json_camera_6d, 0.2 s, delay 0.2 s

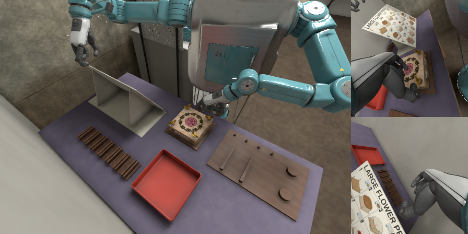R -302 -200 610, 3 64 77, -20 76 -62, 29, tips 16 17 107, 16 77 107, 6 44 74. L 153 -18 749, 3 64 77, 99 7 -10, 30, tips 16 -16 107, 16 -78 108, 7 -44 74. Base. Camera 656, -3 -64 -77
{"right": {"position": [-0.302, -0.200, 0.610], "rotation": [0.979, 0.138, -0.152, -0.203, 0.757, -0.621], "gripper": 0.029, "thumb": [0.016, 0.017, 0.107], "index": [0.016, 0.077, 0.107], "middle": [0.006, 0.044, 0.074]}, "left": {"position": [0.153, -0.018, 0.749], "rotation": [0.116, -0.765, 0.633, 0.993, 0.072, -0.095], "gripper": 0.030, "thumb": [0.016, -0.016, 0.107], "index": [0.016, -0.078, 0.108], "middle": [0.007, -0.044, 0.074]}, "base": [0.000, 0.000, 0.000]}

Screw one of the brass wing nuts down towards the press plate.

{"right": {"position": [-0.302, -0.200, 0.610], "rotation": [0.979, 0.138, -0.152, -0.203, 0.757, -0.621], "gripper": 0.029, "thumb": [0.016, 0.016, 0.107], "index": [0.016, 0.078, 0.107], "middle": [0.006, 0.044, 0.074]}, "left": {"position": [0.152, -0.030, 0.734], "rotation": [0.117, -0.766, 0.632, 0.993, 0.071, -0.097], "gripper": 0.029, "thumb": [0.016, -0.016, 0.107], "index": [0.016, -0.078, 0.107], "middle": [0.007, -0.044, 0.073]}, "base": [0.000, 0.000, 0.000]}
